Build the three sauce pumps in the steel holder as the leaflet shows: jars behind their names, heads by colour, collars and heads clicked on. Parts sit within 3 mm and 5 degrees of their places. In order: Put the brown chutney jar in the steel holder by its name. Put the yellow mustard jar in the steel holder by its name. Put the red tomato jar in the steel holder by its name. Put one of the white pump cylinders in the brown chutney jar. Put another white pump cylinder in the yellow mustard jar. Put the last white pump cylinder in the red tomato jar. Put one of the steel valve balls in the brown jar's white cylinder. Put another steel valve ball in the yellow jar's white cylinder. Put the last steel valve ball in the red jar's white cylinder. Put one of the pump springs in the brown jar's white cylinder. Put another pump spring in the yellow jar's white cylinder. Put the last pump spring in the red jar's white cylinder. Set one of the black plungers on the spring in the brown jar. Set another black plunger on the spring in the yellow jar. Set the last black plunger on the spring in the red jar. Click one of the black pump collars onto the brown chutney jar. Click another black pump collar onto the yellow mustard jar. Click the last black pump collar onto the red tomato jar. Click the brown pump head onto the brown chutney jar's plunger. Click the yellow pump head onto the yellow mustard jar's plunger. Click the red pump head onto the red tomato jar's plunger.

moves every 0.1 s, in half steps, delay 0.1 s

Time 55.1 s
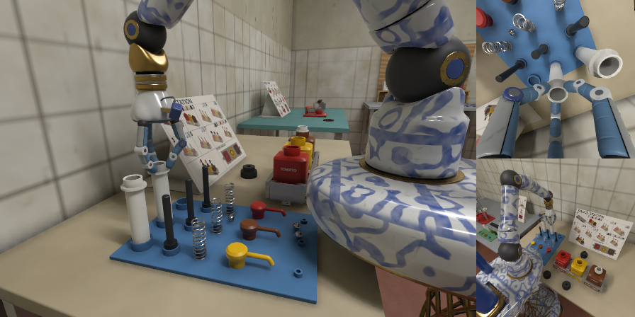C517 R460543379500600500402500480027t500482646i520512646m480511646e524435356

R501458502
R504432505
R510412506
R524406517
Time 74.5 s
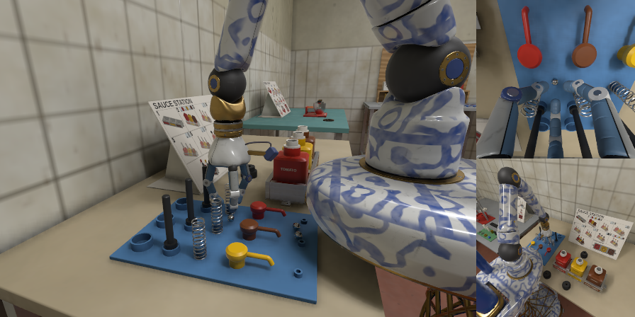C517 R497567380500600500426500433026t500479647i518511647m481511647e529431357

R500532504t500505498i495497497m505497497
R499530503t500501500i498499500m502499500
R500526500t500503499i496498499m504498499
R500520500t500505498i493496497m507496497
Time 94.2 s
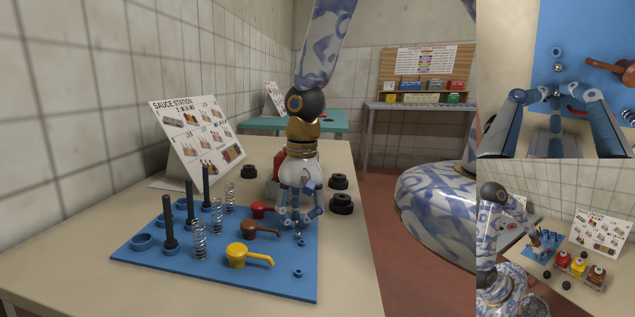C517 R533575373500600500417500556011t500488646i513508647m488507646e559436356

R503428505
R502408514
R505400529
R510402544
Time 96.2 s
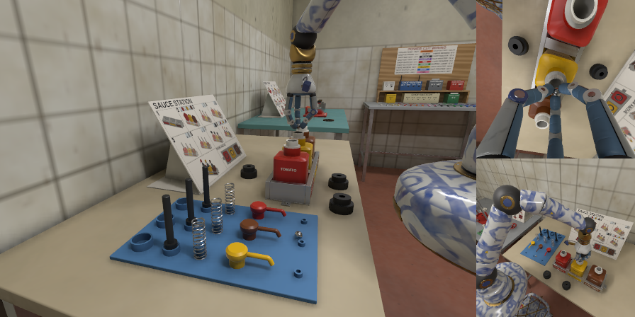C517 R550536450500600499417500555011t500488646i513507647m488506647e574434382

hold
R500500500
hold
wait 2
Rt500503499i495497498m504497498
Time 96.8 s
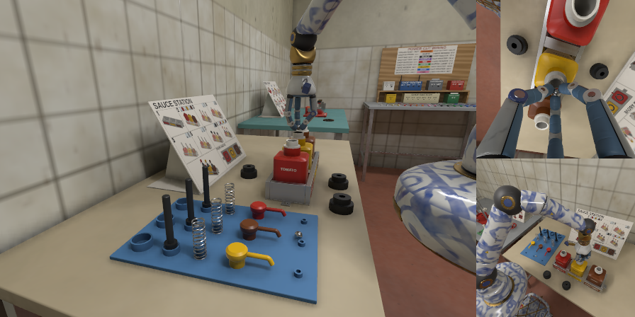C517 R550537450500600500417500555011t500488646i513507647m488506647e574434382

R500498500t500501500i499500500m501500500
Rt500499500i501500500m499501500
Rt500498500i501501500m499501500
Rt500498499i502501499m498501499
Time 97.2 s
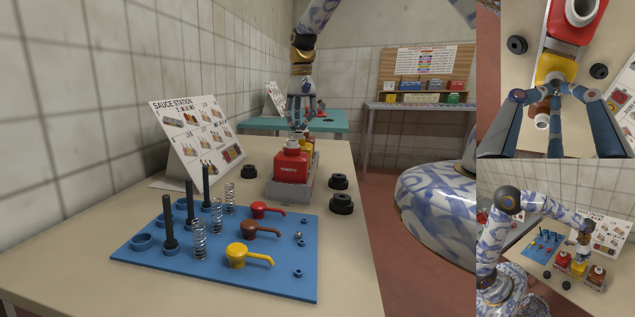C517 R550536450500600500417500555014t500486647i514508647m487507647e574434382

R499496498t500497499i502501499m498501499
R498484490t500497500m498501500
R495474476
R489474445500496500500m499501500
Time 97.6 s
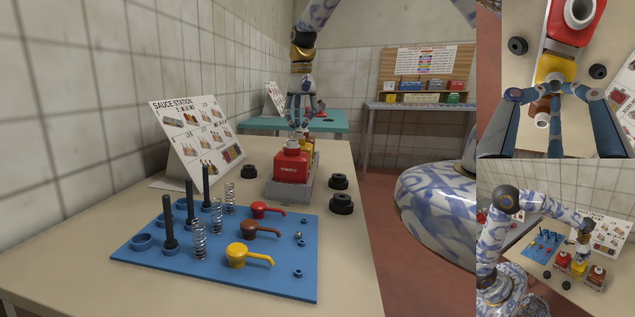C517 R549534449500600500417500556019t500483646i516509646m485508646e574433381

R484482415500494500500t500499500
R480492392499492498500
R476500385499490498500
R476508381500490500500
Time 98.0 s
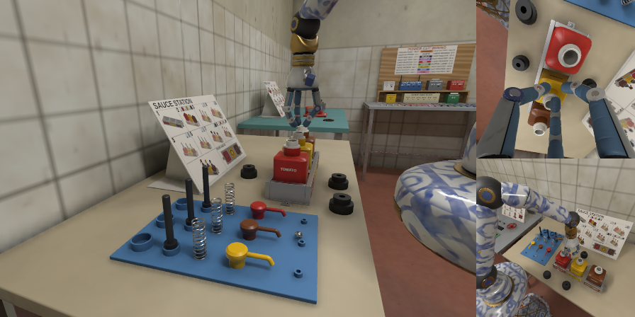C517 R545531430500600500414500552021t500482646i516509646m484509646e579426371

R477512376498490501500
R476514374497490499500
R474518375497490499500
R475522377499492498500
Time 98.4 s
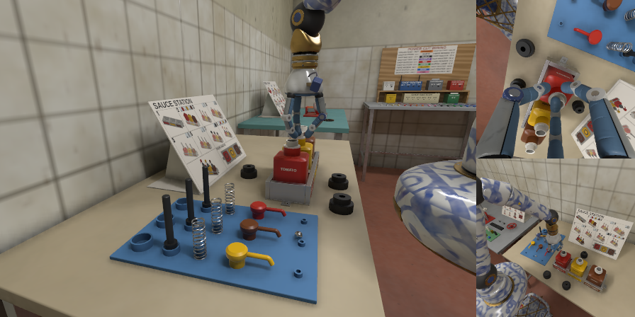C517 R540534404500600501411500545021t500482646i516509646m484509646e585421359

R476528381498492501500
R477536387498492501500
R478544393498492501500e477508466
R481558405497492499500
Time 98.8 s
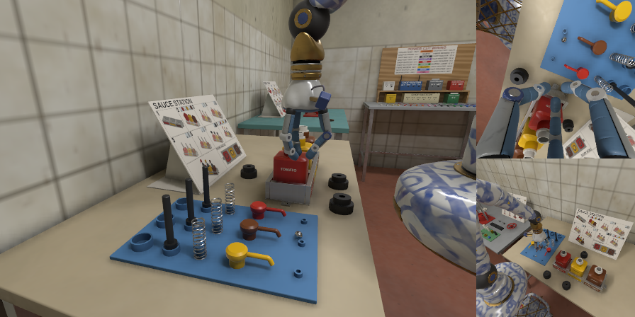C517 R535541379500600501408500540021t500482646i516509646m484509646e586419352

R484570419497492499500
R489576443
R492578464
R497564484499498503500
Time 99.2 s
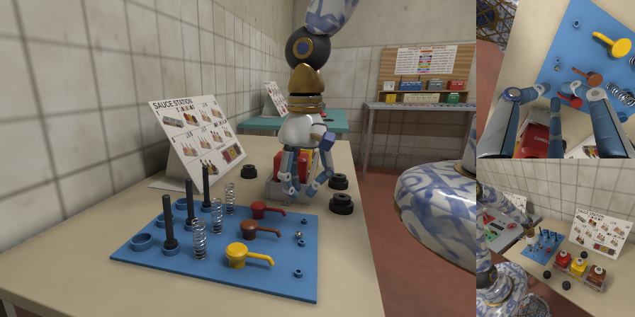C517 R532555364501600500407501536021t500482646i516509646m484509646e575424346

R498546496
R501524502
hold
hold
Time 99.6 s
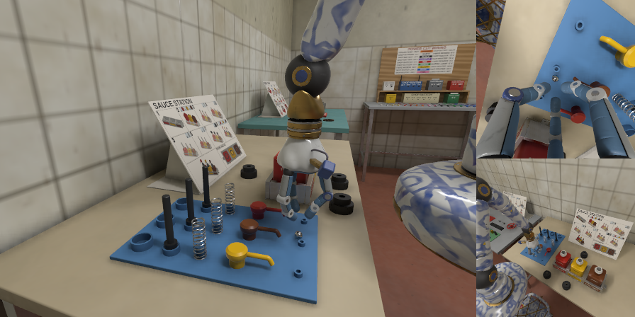C517 R532564363500600500406500535021t500482646i516509646m484509646e567429347

R500498500500500500500
hold
hold
hold
R500512500
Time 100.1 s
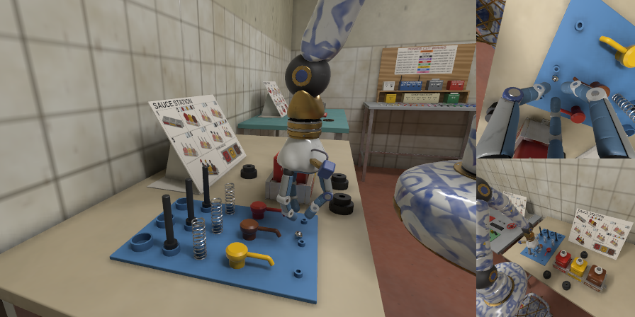C517 R532564363500600500406500535021t500482646i516509646m484509646e567429347

R499528498
R501542497
R501548497
R501542497
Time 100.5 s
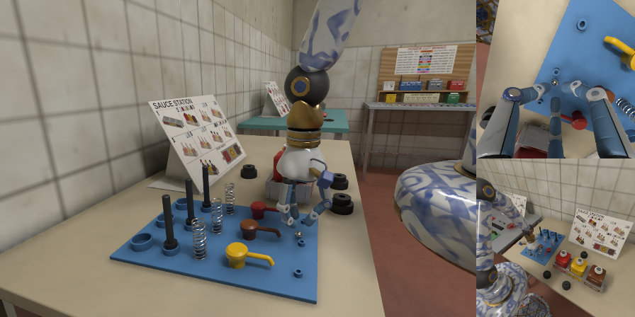C517 R532569363500600500406500535021t500482646i516509646m484509646e563432348

R500530500
R501516502
hold
hold
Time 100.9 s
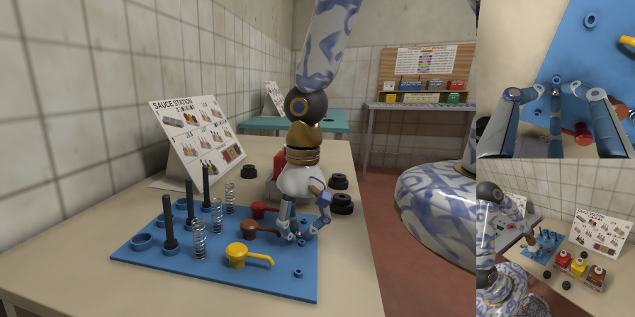C517 R532576362500600500406500535021t500482646i516509646m484509646e558436350

Rt500502500i498499500m502499500
Rt500504500i496498500m504498500
hold
Rt500504500m504498500
Rt500504500i496497500m504498500
